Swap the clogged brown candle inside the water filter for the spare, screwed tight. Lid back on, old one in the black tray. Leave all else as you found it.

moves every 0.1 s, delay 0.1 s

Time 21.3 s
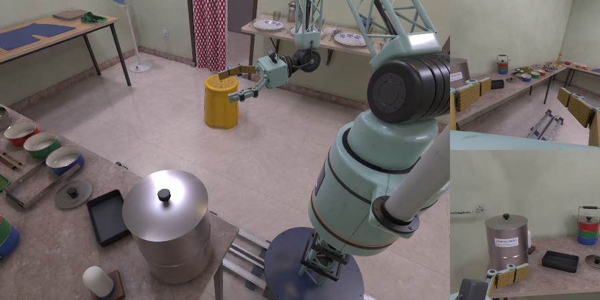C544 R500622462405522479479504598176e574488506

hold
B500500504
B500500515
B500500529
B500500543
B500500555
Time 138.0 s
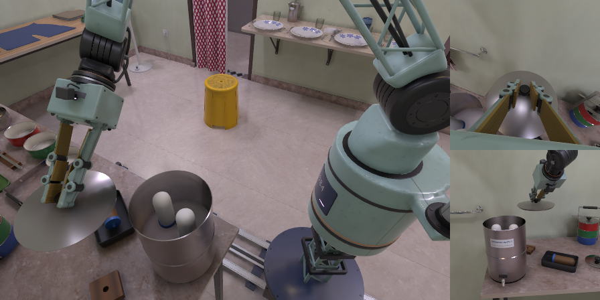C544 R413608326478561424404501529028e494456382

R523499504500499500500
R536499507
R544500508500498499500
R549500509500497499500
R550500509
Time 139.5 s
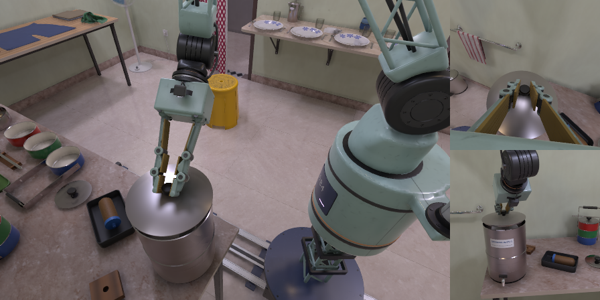C544 R468614336482561423403500523028e507446394

R500511500
R500510500
R500506500
hold
R500501500
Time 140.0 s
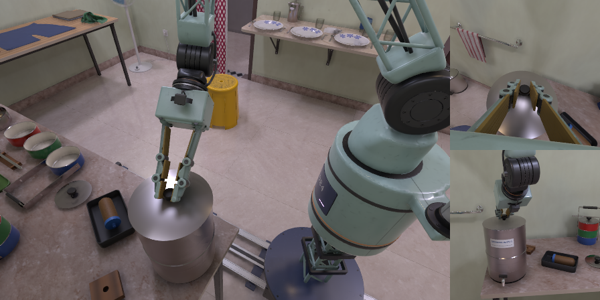C544 R468619336482561423403500523028e502451396

R500501500
hold
hold
R500501500501500500522
hold
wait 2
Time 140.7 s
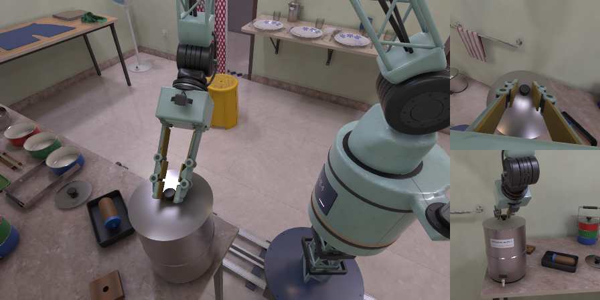C544 R468619336482562423403500523047e502450396

hold
hold
R500495503500500500540
R502487507500500500540
R504476513500500500540
R505467518500500500540
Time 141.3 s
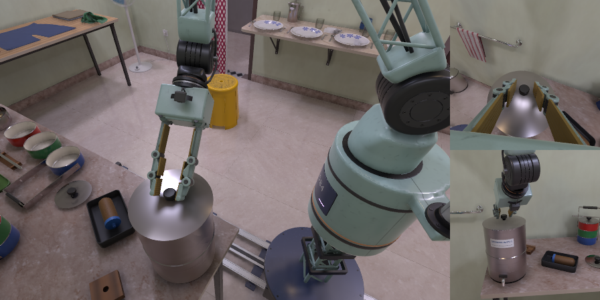C544 R468616337482562423403500523052e505448396

R505461522500500500540
R505459524499499500540
R504462521499499499540
R504470516499499499540
R502481510499499500540
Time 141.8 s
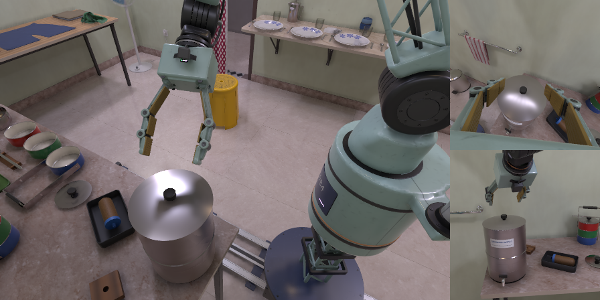C544 R471596349482562424403500524122e526434398

R501493504499500500540
hold
R500501499
hold
hold
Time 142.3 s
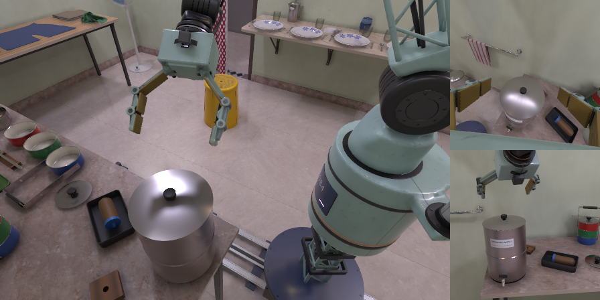C544 R472592351482561423403501523176e531431398

hold
hold
hold
hold
hold
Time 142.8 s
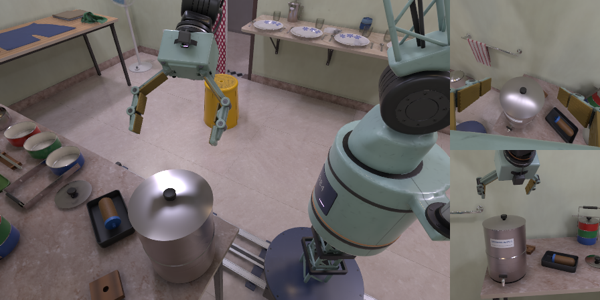C544 R472592351482561423403501523176e530432398

hold
hold
hold
hold
hold
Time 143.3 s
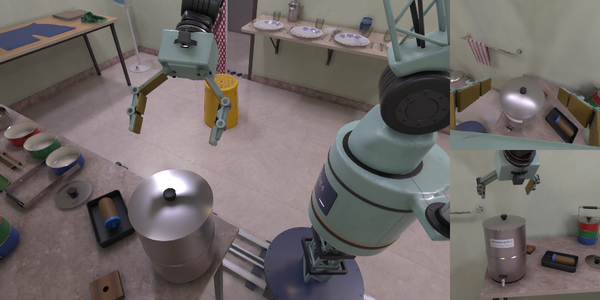C544 R472592351482561423403501523176e530432398

done
